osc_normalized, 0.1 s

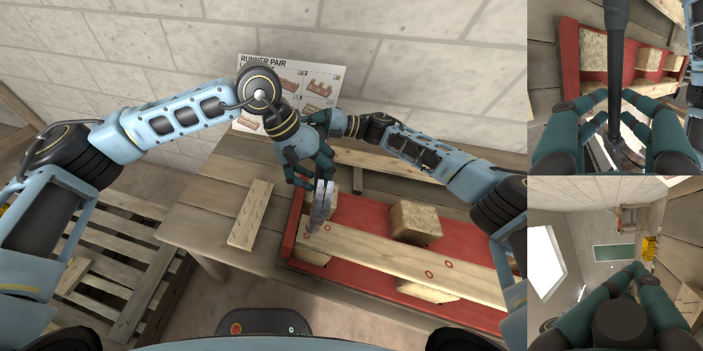R 606 -98 187, 20 98 -2, -5 -1 -100, 0, tips 19 22 128, 19 31 141, -19 9 139, -19 -13 140. L 387 -115 197, -14 -56 -82, -15 -80 58, 16, tips 18 15 131, 19 -17 131, -19 -17 131, -19 15 131. Base. Head 0 50. Camera 132 -1 515, 63 0 -77, 0 -100 0

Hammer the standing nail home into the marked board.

[0.000, 0.000, 0.000, 0.000, 0.000, 0.000, 1.00, 0.000, 0.000, 0.000, 0.000, 0.000, 0.000, 0.000, 0.000, 0.000, 0.000, 0.000, 0.000, 0.000, 0.000, 0.000, 0.000, 0.000, 0.000, 0.44, 0.000, 0.044, 0.002, 0.000, -0.040, 0.001, 0.000, -0.039, 0.002, 0.000, 0.045, 0.001, 0.000, 0.000, 0.000, 0.000, 0.000]
